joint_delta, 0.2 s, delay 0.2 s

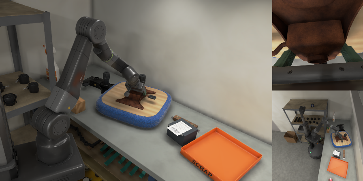R joints -27 40 86 24 18 -32, 627 250 1025, 48 38 -79, -62 78 0, 94. Torso joints 533. Base. Camera -20 -822 1711, 45 76 -47, 88 -46 9

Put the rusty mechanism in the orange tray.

R519482497501523497490 B500500500
